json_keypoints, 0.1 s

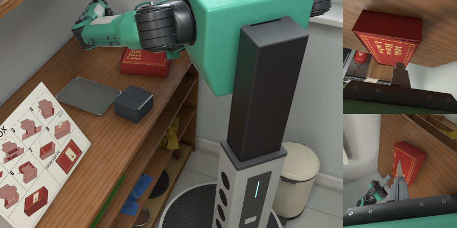R 458 95 1010, 75 -1 -66, -66 3 -75, 0. L 665 168 932, -39 -59 -71, 84 -54 0, 0. Base. Camera -883 567 1999, 68 -25 -69, -35 -94 -1
{"right": {"points": [367.9, 97.0, 1089.8, 464.3, 95.0, 1017.7, 451.0, 95.6, 1002.6]}, "left": {"points": [711.5, 238.8, 1016.3, 673.3, 162.3, 931.5, 656.5, 173.2, 931.6]}, "base": [0.0, 0.0, 0.000]}

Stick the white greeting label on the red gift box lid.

{"right": {"points": [419.2, 120.9, 1078.2, 514.5, 99.0, 1007.8, 501.6, 102.2, 992.4]}, "left": {"points": [711.5, 239.0, 1016.0, 673.3, 162.5, 931.3, 656.5, 173.3, 931.4]}}
